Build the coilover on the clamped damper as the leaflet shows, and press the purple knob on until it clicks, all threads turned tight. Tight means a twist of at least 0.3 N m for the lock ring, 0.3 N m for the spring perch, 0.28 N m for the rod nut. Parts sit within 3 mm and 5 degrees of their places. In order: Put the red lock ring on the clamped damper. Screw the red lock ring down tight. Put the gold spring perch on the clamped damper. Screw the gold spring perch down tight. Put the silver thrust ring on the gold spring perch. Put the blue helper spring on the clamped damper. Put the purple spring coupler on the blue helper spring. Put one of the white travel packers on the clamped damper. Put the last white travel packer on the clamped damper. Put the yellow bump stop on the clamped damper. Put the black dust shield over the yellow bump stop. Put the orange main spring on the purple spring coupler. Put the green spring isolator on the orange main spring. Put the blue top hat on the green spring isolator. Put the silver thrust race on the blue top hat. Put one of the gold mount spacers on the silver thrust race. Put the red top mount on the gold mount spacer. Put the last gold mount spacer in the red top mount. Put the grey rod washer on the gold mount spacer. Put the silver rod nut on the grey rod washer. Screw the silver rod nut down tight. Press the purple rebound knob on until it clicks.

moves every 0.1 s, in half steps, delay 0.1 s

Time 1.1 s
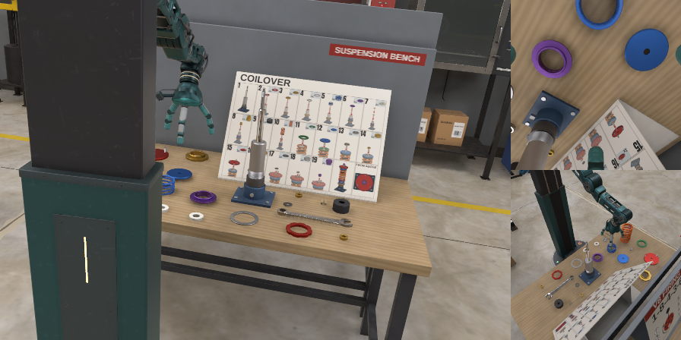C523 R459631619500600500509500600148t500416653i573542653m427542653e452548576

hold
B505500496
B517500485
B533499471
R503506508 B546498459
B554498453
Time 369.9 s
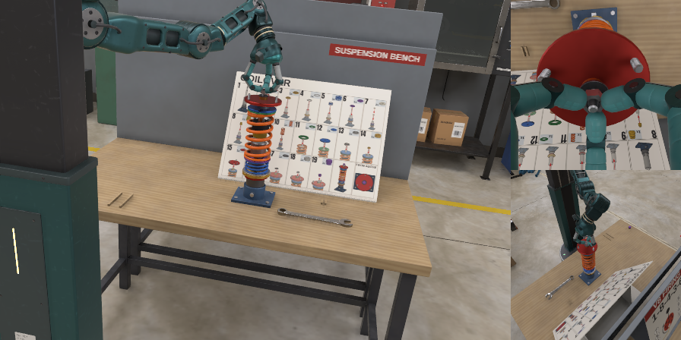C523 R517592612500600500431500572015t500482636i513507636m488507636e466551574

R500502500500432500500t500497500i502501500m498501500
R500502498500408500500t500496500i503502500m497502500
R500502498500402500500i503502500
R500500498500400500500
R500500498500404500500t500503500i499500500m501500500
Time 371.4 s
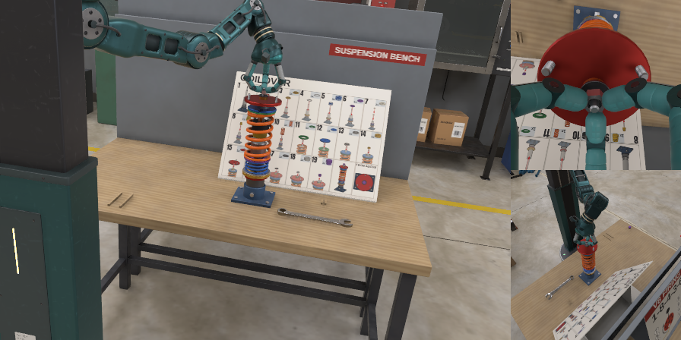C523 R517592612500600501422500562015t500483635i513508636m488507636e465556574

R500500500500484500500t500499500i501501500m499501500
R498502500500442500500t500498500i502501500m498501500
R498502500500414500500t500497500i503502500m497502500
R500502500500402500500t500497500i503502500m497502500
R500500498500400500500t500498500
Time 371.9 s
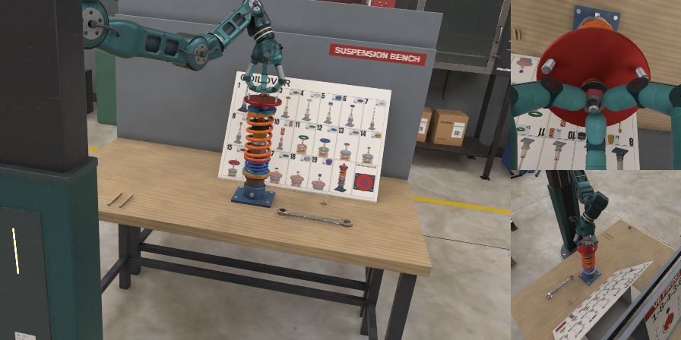C523 R517592612500600500410500544019t500481636i515509636m486508636e464562573

R500500498500402500500
R502500498502422498500t500505501i496498501m504498501
hold
R500500498500512500500
R498500502500558502500m500500499
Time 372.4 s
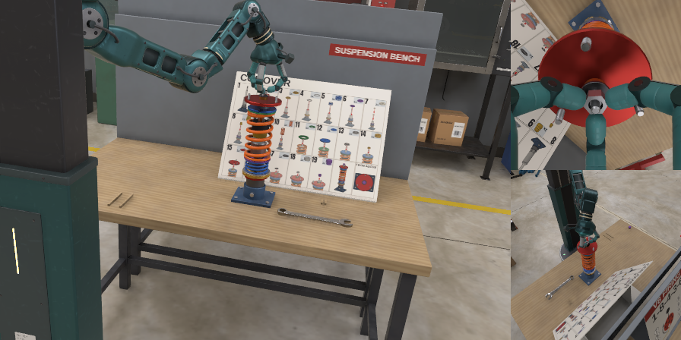C523 R517592612500600500403500474017t500483636i515509637m486508637e465573567

R498500502500588502500t500504496i493496494m508496494
R498500502500598500500t500510492i486492488m515491488
R498500502500598500500t500515489i480489482m520488483
R500500502498592500500
R500500500498578500500t500511493i486492489m514492489
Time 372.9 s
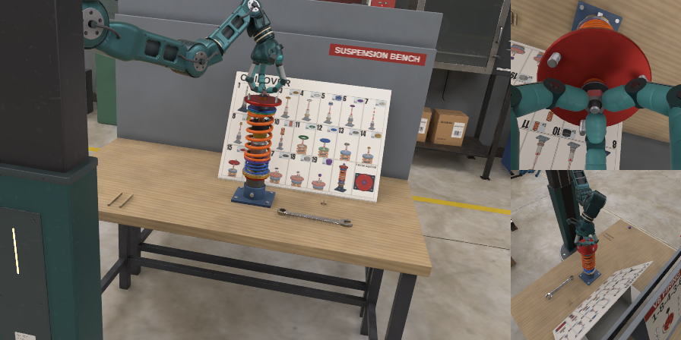C523 R517592612499600501411499545014t500484636i513508636m488507636e465562572

R498500500498542498500t500503498i495497497m504497497
R498500500500500500500t500499500i501500500m499500500
R498500500500454500500t500498500i501501500m499501500
R498500500500420500500t500497500i502501500m498501500
R498502500500404500500t500497500i503502500m497502500
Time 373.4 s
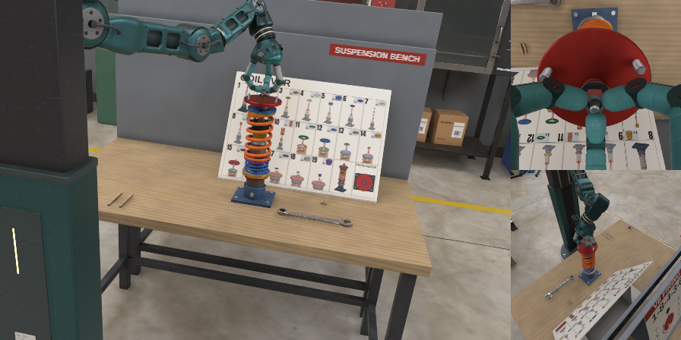C523 R517592612500600501422500563016t500483636i514508636m487507636e465556574

R500502498500398500500t500497500m497502500
R500502498500400498500
R502500498500412498500t500501500i497498500m503498500
R502498500500450498500t500501500
R500498498500498500500i496498500
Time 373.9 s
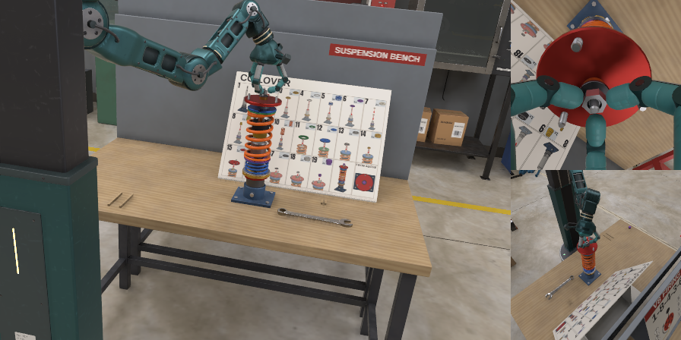C523 R517592612500600500402500480022t500479636i516509636m484509636e465573567

R498500500502546502500i498499500m504498500
R500502502500580502500t500502500i498499499m502499499
R502502502500596500500t500504498i496498497m504498497
R502502502500600500500
R502500502498594500500t500504498i495497497m505497497
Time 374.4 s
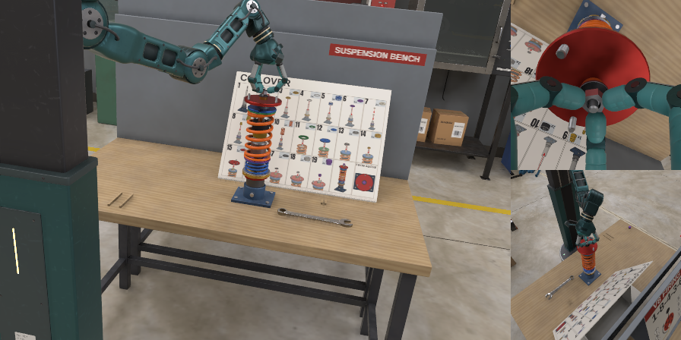C523 R517592612499600501403499523016t500481636i513508636m488507636e464567571

R502500502498584500500i494497496m506497496
R500500500498556498500t500504498i493496496m507496496
R500500498500524498500t500505497m507496495
Ri492496495m508495494
Rt500506497i491495495m509495494
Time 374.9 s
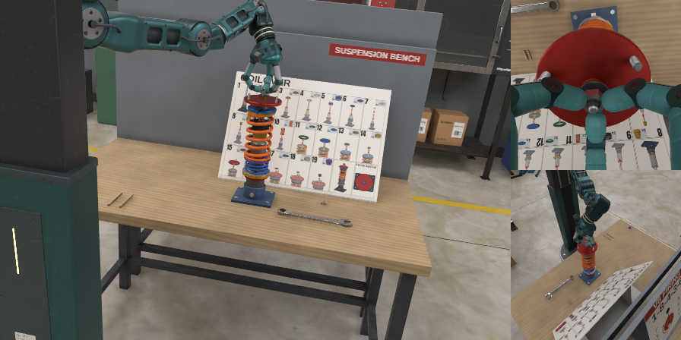C523 R517592612501600500433500574015t500482636i513507636m488507636e466551575

Rt500505497i492496495m508496494
R500500500500496502500t500502499i497498498m503498498
R500500500500488502500t500499500i501500500m499500500
R500500500500460500500i501501500
R500502500500428500500t500497500i502501500m498501500
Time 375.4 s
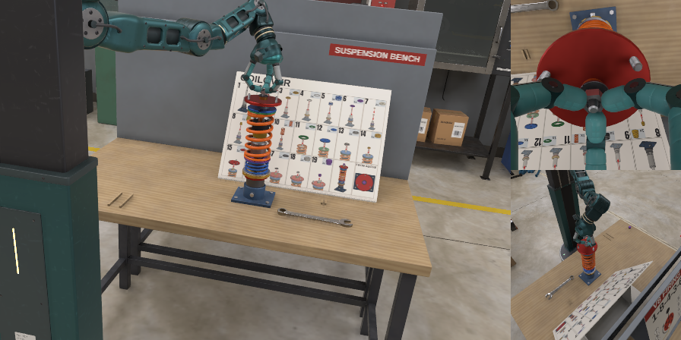C523 R517592612500600500430499572015t500482636i513507636m488507636e466551574

R500502500500410500500t500497500i503502500m497502500
R500502498500402498500t500497500
R500500498502400498500
R500500496500404500500t500503501i499500501m501499501
R500500498500440500500t500506501i496498501m504498501
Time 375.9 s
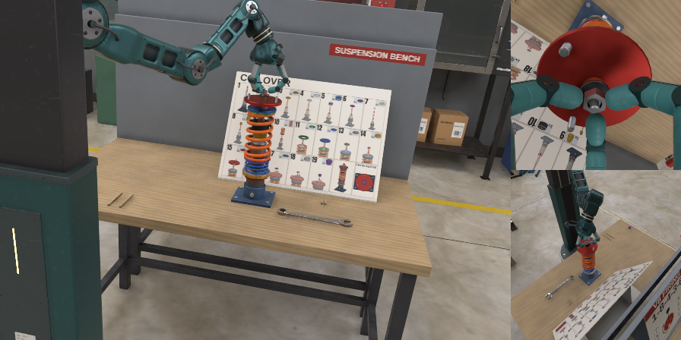C523 R517592612500600500400500501022t500478636i516509636m485509636e464570569

R500500500500482500500m504498500
R500500500500532500500t500505500i496497500m505497500
R498500502500572500500t500501499i497498498m503498498
R498502502500594500500t500507494i490494491m511494491
R500502502500600500500t500513490i483490485m517490484
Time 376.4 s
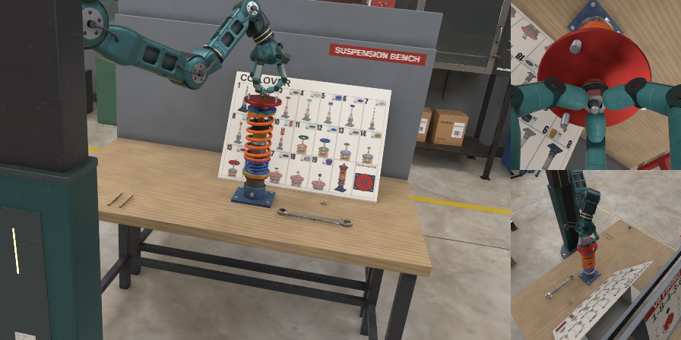C523 R517592612500600500400500500015t500483637i514508637m487507638e464570569

R500500502500596500500t500516488i481489482m520489481
R500500502500590500500t500515489m519489482
R500498500498564500500t500508495i489494492m511494492
R500498500498524500500t500499500i499500500m501500500
R498498500500480500500i501500500m499500500
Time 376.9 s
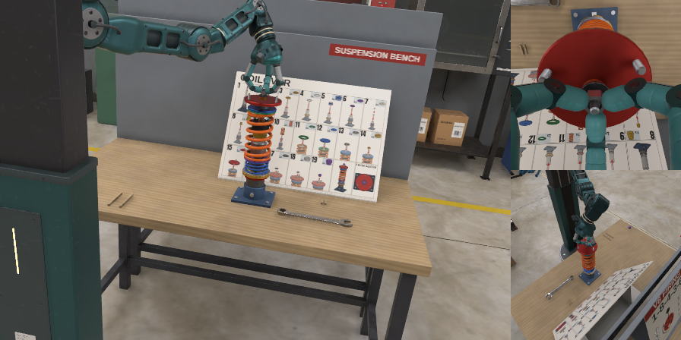C523 R517592612500600501430500571014t500484636i513508636m488507636e466552574

R498500500502438500500t500498500i502501500m498501500
R498502500500412500500t500497500i502501500m497501500
R500502500500402500500t500497500i503502500m497502500
R500502500500400500500t500496500i503502500m497502500
R500502498500400498500m498501500
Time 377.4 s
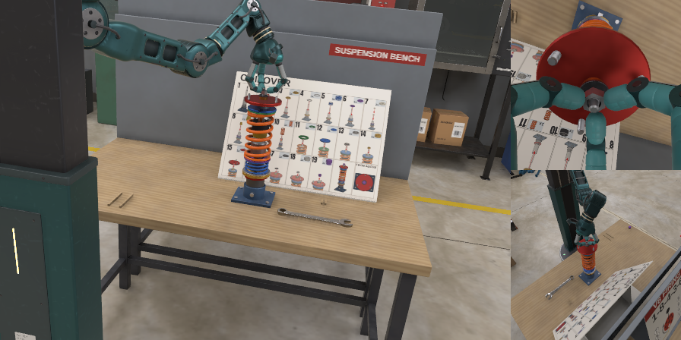C523 R517592612499600501403499525020t500480636i515509636m485508637e464566571

R500500498500426498500t500506500i496498500m504497500
Rt500506500i496498500
R500500498500518500500t500506500
R500500500500562500500t500502500m505497500
R500500502500590500500t500504497i493496496m507496495
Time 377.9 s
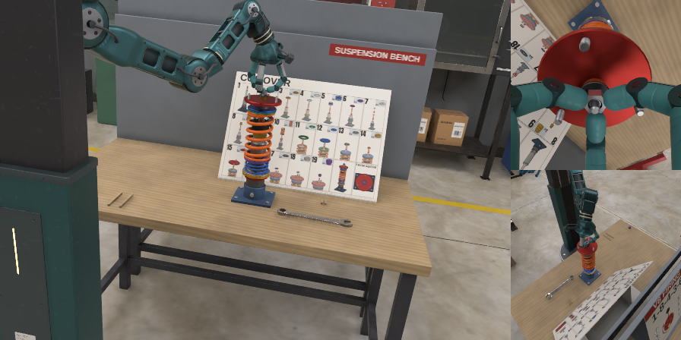C523 R517592612500600500402500480016t500483637i514508636m487507637e465573567

R500502502500600500500t500509494i488493491m512493490
R500502500500596500500t500513490i483490485m517490483
R500500500500590500500t500515489i482489484m518489482
R500500500500574500500t500510493i487492490m514492489
Rt500502499i497498498m504498498
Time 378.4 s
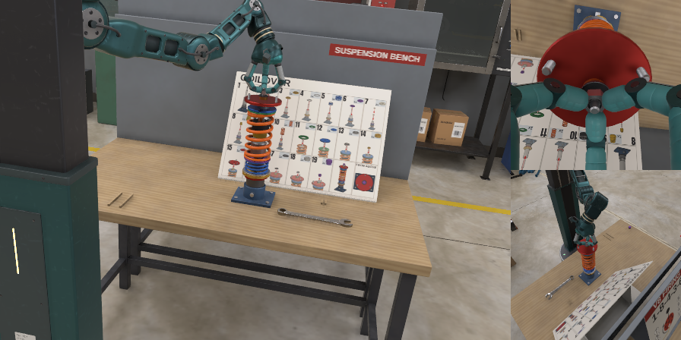C523 R517592612500600501420499560014t500484636i513508636m488507637e465558573

R498500500500494500500t500499500i501500500m499500500
R498500500500450500500t500498500i501501500m499501500
R498502500500420500500t500497500i503501500m498501500
R498502500500404500500t500497500i503502500m497501500
R500502498500398500500t500496500i503502500m497502500
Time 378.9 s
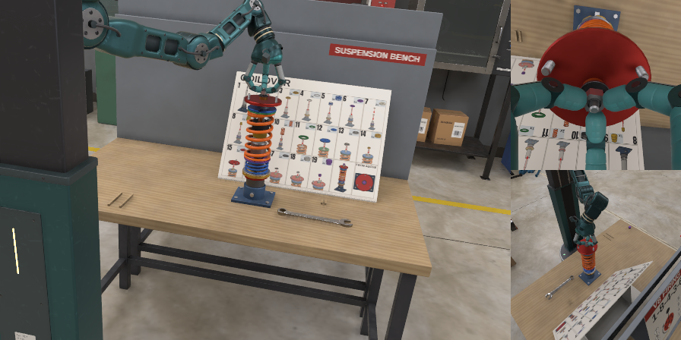C523 R517592612500600501412499548017t500481636i514508636m487508637e465561573

R500502498500398498500
R500500498500414498500t500501501i497498501m504497500
Rt500501500m505497499
R502500500500502500500
R500500502500550500500i495497500m501500499
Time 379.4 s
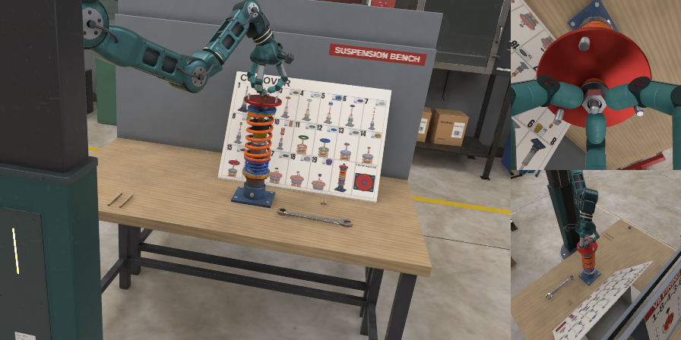C523 R517592612500600500403500475019t500479637i515509637m487508637e465573567

R500500502500582500500t500503499i497498498m504498498
R502500502502598500500t500508496i490494492m510494492
R502500502500598500500t500513492i484491485m517490485
R502500502498594500500t500515490i481489482m520488481
R502500500498584500500t500512493i484491487m517490486
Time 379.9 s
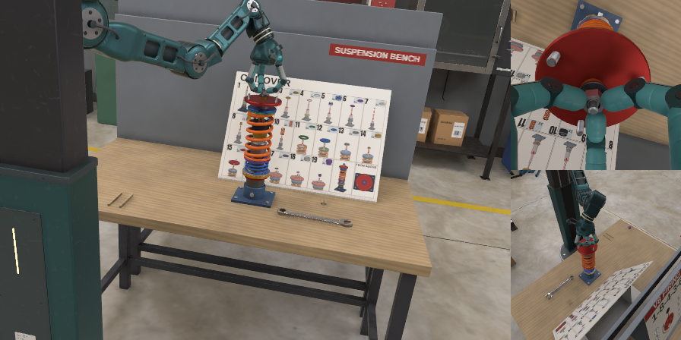C523 R517592612499600501409499541015t500482635i513507636m488507637e465563572

R500498498500550500500t500504498i493496496m507496496
R500498498500508500500t500499500i501500500m499500500
R500500500500462500500t500498500i501501500m498501500
R500502500500426500500t500497500i502501500
R498502498500406500500t500496500i503502500m497502500
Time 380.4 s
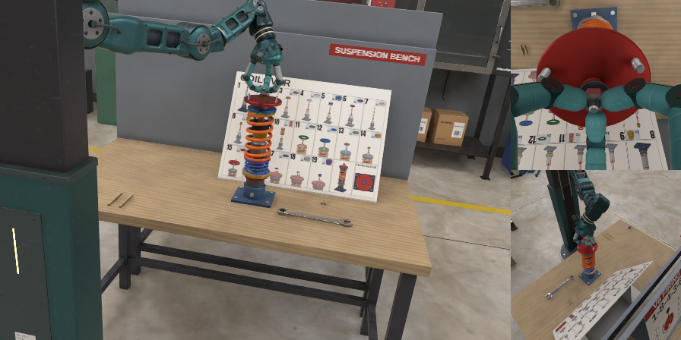C523 R517592612500600501424499564015t500482635i513508636m488507636e465555574

R500502498500400498500t500497500m497502500
R502502498500400498500
R500500498500408500500t500503501i498499500m502499500
R500498498500442500500t500506501i499500500m504497500
R500498498502486500500
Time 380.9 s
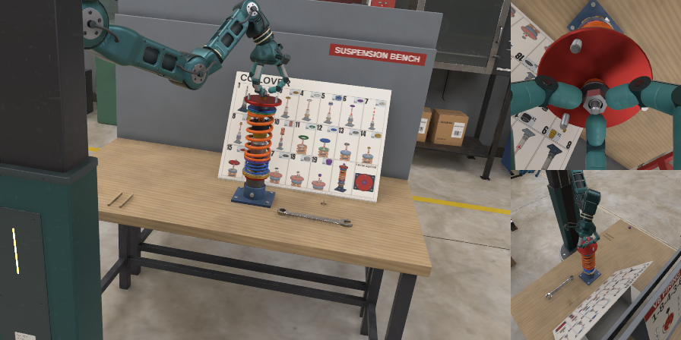C523 R517592612500600500401500483022t500478635i516509636m485509637e465572568

R500500500502538500500t500505501i501501500m504497500
R500502502500576500500t500499500i499500500m501499499
R500502502500594500500t500502498i495497497m505497496
R500502500500598500500
R500502500498594500500t500504498
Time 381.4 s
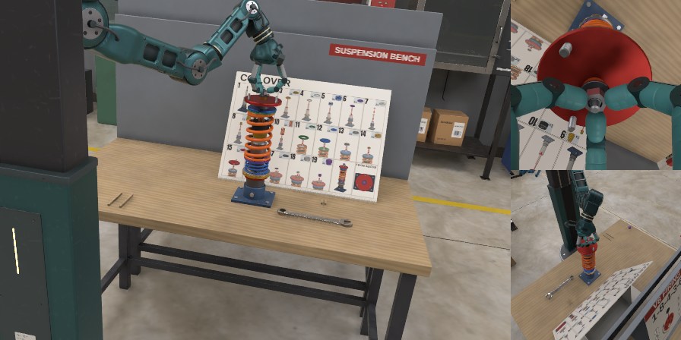C523 R517592612500600501402500519016t500482636i515508636m488507636e464568570

R500500500498588500500m505497497
R500500500500562500500t500502499i498499499m503498499
R498500498500522500500t500499500i500500501m501500500
R498500500500474500500i501501500m499500500
R498502500500434500500t500497500i502501500m498501499
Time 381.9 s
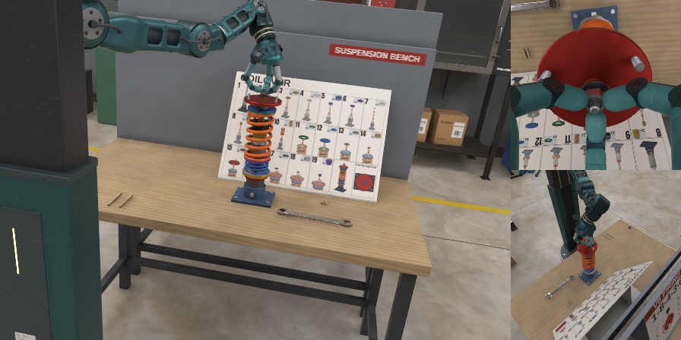C523 R518592612500600501431500573015t500483636i514508636m488507637e466552574

R498502500500410500500t500497500i503502500
R500502498500400500500t500497500m497502500
R500500498500400500500t500498500
R500500498500404500500
R500498498500428498500t500501500m497502500
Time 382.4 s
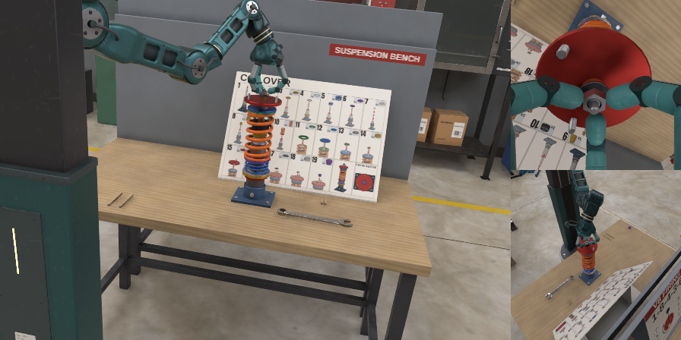C523 R517592612499600500400499504022t500479636i517510636m485509636e464570569

R502500498502466498500i501500500
hold
hold
hold
hold
R500498500500504500500t500503500i498499500m503498500
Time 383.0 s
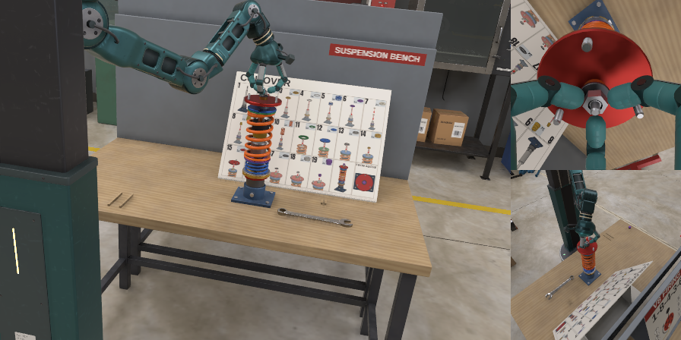C523 R517592612500600501404500472025t500480636i518510636m482510636e465574566

R500498500500514500500t500505500i496498500m504498500
R498500502500544502500m504498500
R498502502500578502500t500504500i496498500m504497500
R498502502498596500500t500499500i498499500m504497500
R498500502498598500500i501500500m504497500
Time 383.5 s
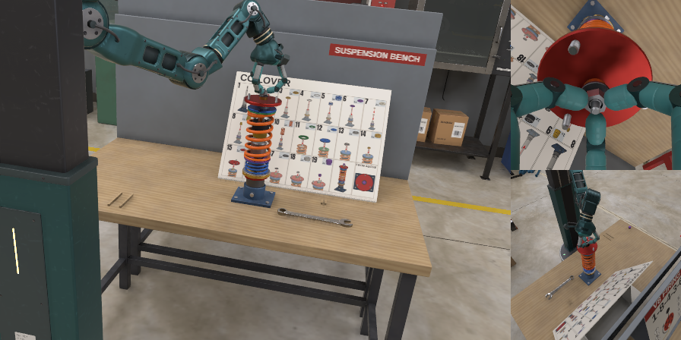C523 R517592612499600501400499504017t500483637i515508636m486508637e465570569

R498502502498592500500t500503498i496497497m504498497
R500502500498586500500t500508495i490494493m508495493
R500502498500558500500t500504498i495497498m503498497
R498500498500518500500t500499500i501500501m500500501
R498500500500470500500i502501501m499501500
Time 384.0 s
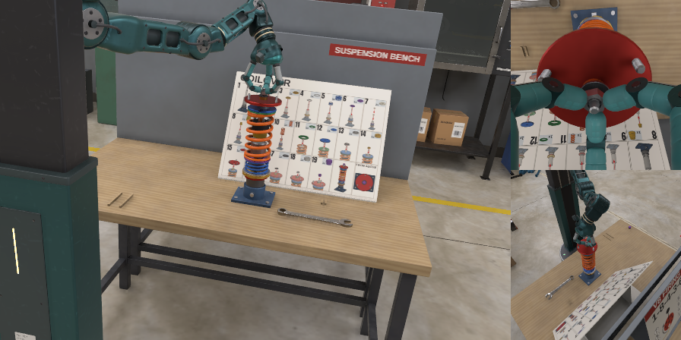C523 R517592612500600501431500572016t500482636i514508636m487507637e466552574

R498502500500432500500t500497500m498501500
R500502500500408500500t500497500i503502500m497502500
R500500498500402500500t500497500i503502500
R500500498500402498500
R502500498500404498500t500502500i499499500m502499499
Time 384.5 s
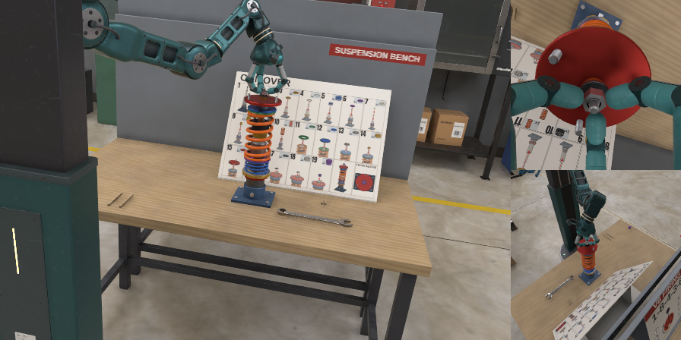C523 R517592612499600500402499521022t500479637i517510637m485509637e464567571

R502500498500434500500t500506500i496497500m505497499
R500500498502476500500t500506500
R498500500502528500500t500505500i495497500m504497500
R500500500500570500500t500500499i498499499m502499499
R500502502500592502500t500507495i491495493m510494492
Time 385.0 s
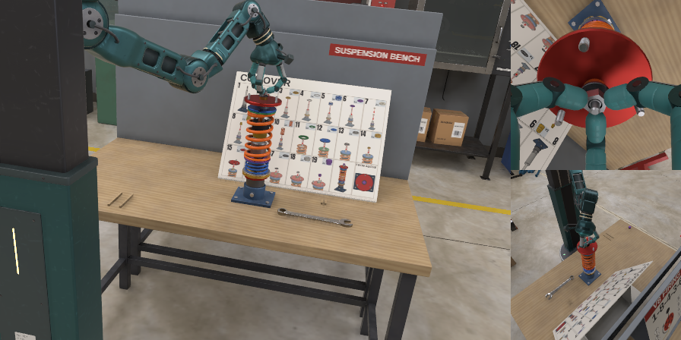C523 R517592612500600501402500483016t500483637i515508637m487507637e465573567

R500502502500598502500t500512491i484491486m517490485
R500500502498596500500t500516489i480489482m520488481
R500500502498590500500t500515489
R498500500498568500500t500509494i488493491m512493490
R498500500500528500500t500501499i499499499m501499499
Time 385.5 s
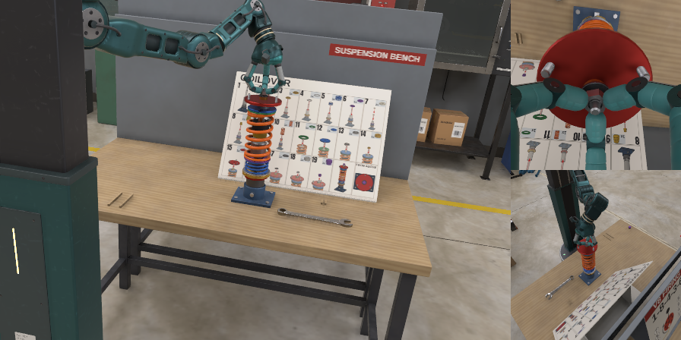C523 R518592612500600501422499563015t500483636i514508636m487507637e465556574

R498500500500484500500t500499500i501500500m499500500
R498500500500442500500t500498500i502501500m498501500
R498500500500414500500t500497500i503501500m498501500
R498502500500402500500t500497500i503502500m497502500
R500500498500400500500t500497500
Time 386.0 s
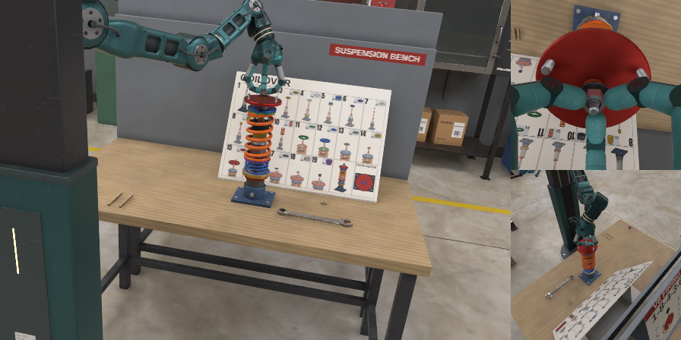C523 R517592612499600500410499544019t500481636i515509636m486508637e464562572

R502500498500402498500t500497500
R502500498502422498500t500501500i496498500m505497500
Rm505497500
R500500498500514500500t500501500
R498500502500560502500m500500499
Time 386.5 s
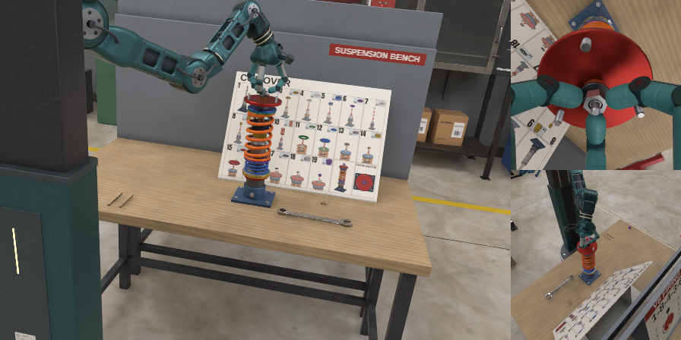C523 R517593612500600501403500474019t500479636i515509637m487508637e465574567

R500500502500588502500t500504498i496497497m506497496
R502500502500598500500t500510494i489494491m512493490
R502500502498596500500t500515491i483490485m518489484
R502500500498590500500t500515490i481489483m520488482
R502500498500578500500t500511494i486492489m515491489
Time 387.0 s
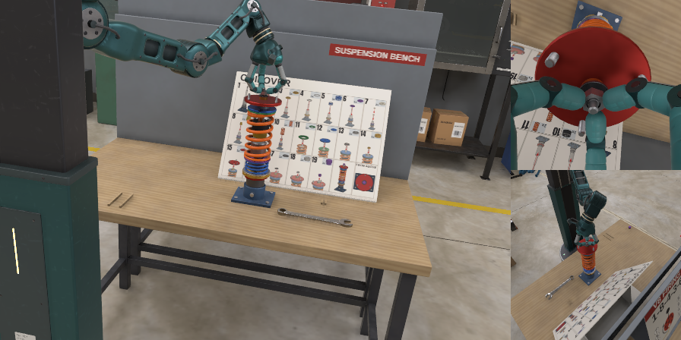C523 R517592612499600501411499545016t500481636i514508636m488507636e465562572

Rt500503498i496497497m505497497
R500500498500498500500t500499500i501500500m499500500
R500500498500454500500t500498500i501501500m499501500
R500502498500420500500t500497500i502501500m498501500
R498502498500404500500i502501500m498501500
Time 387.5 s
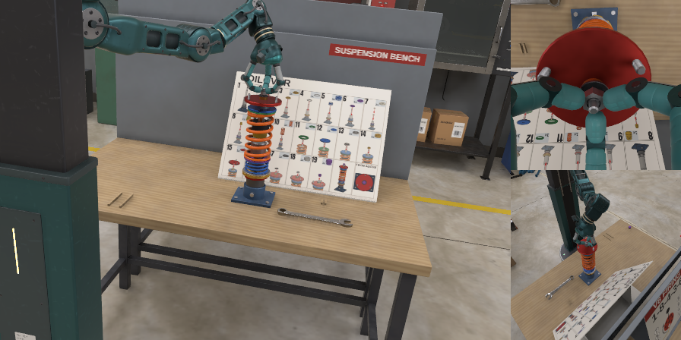C523 R517592612500600501422499562018t500480636i514508636m487507636e465557574

R500502498500400500500t500499500i502501500
R500500498500402498500t500501500i502501500m497502500
R500500498500412498500t500504501i497498500m503498500
R500500500500450498500t500506501m504498500
R502500500502496500500i496498500
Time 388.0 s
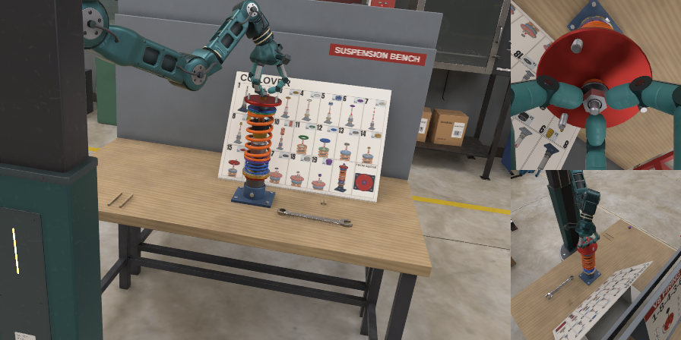C523 R517593612500600500402500481022t500479636i516509636m485509636e465573567

R500500500502546502500t500500499i499500500m501500500
R500502500500582502500t500506495i491495493m509495493
R500502502498596500500t500512491i484491487m516491486
R500500502498598500500t500515490i481489483m520489482
R500500502500594500500
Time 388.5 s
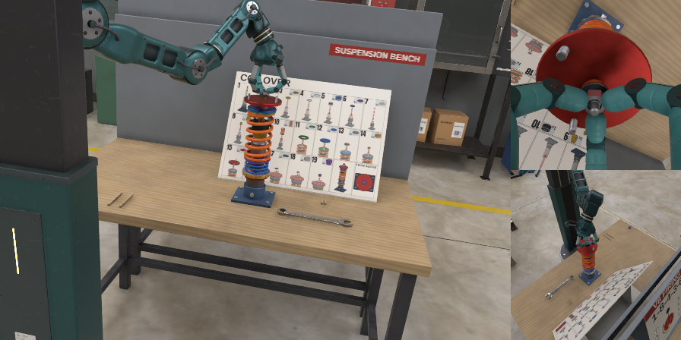C523 R517593612500600501403499523014t500483635i513508635m488507636e464567571

R500500502500584500500t500512492i484491487m517490486
R500500500500552500500t500505497i493496495m508496495
R500500500500512500500t500499500i501500500m499500500
R498500500500466500500
R498500500500428500500t500498500i502501500m498501500
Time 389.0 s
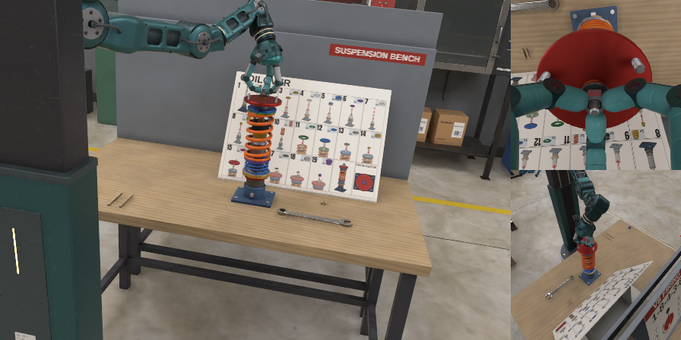C523 R517593612500600501430499572014t500483635i513508636m488507636e466553574

R498502500500408500500t500497500i503501500m498501500
R500502500500400500500t500497500m497501500
R500502498500400498500i502501500
R500500498500404498500t500500501i499500501m501499500
R500500498500438498500i497498501m504498500
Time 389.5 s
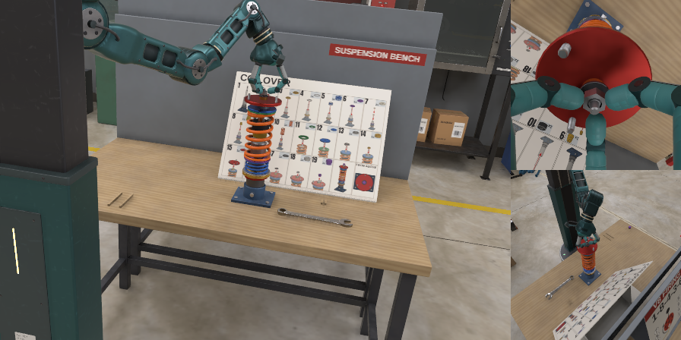C523 R517593612499600500400499501021t500479635i516509636m485509636e464570569

R502500498500482500500
R500500500502532500500i496498500m504498500
R500500502502572500500t500501500i499499499m501499499
R500500502500594500500t500506497i493496495m507496495
R502500502498600502500t500511494i486492489m513492489
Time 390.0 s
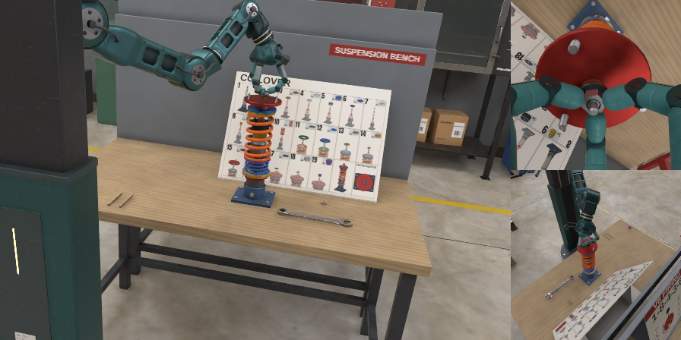C523 R517593612500600501400500499017t500480636i513508637m487507637e464571569

R502500502498596500500t500515490i481489483m520489482
R502500502500590500500
R502500500500566500500
R500500498500532500500
hold
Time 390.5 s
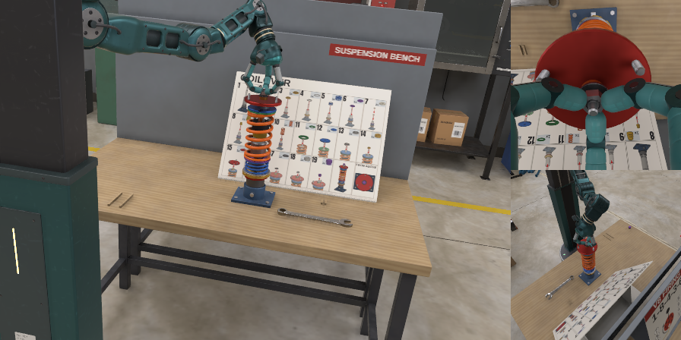C523 R517593612500600501430499572015t500482636i513507636m488507636e466552574

hold
R500500498500496500500t500511493i485492488m515491487
R500500500500484500500t500504498i494497497m506497497
R500500500500454500500t500499500i501500500m499500500
R500500500500424500500t500498500i501501500m499501500
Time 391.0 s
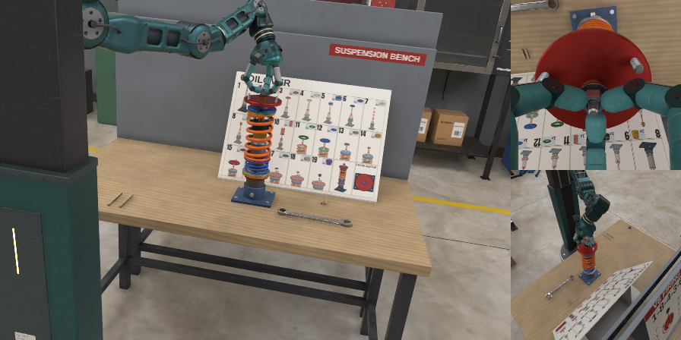C523 R517593612500600501430500571014t500483636i512507636m488507636e466553574

R500502500500406500500t500497500i502501500m498501500
R500502498500400500500t500497500i503502500m497502500
R500502498500400498500t500497500m497502500
R502500498500408498500t500500501i501500500m502499500
R502500500502446498500m504498500
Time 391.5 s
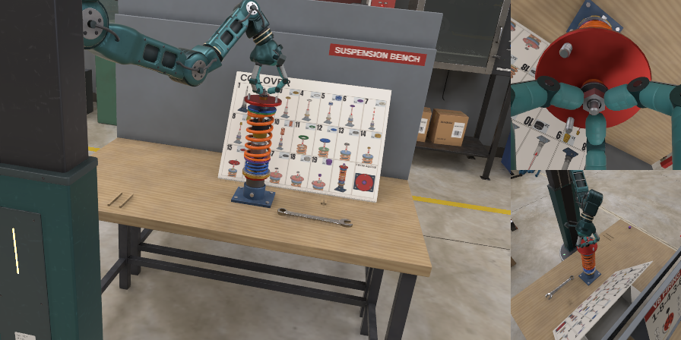C523 R517593612500600500400500498021t500479636i515509636m485509636e464571569

R500500500502492500500i500500501
R498500500500542502500t500501500i500500501m500500499
R500500500500578502500t500507496i492496495m507496494
R502500502500596500500t500512492i485491488m514492488
R502500502500598500500t500515489i481489483m519489483
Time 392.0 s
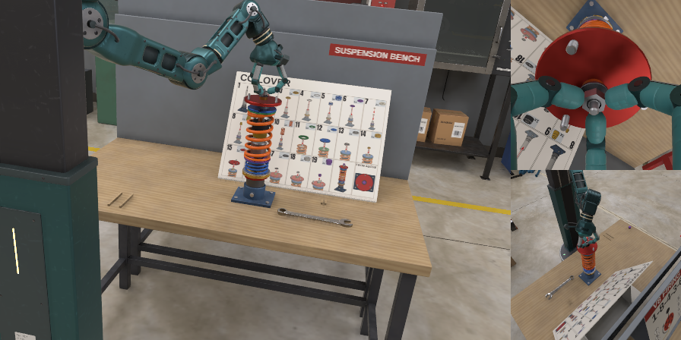C523 R517593612499600501400499503018t500481636i515508636m487507636e464570569

R502500500498592500500t500515490i482490484
R500500500498586500500t500513491i483490486m518490485
R500498500498558500500t500506496i492495494m509495494
R500498498500518500500t500499500i500500501m500500501
R500500498502470500500i501501500m499501500
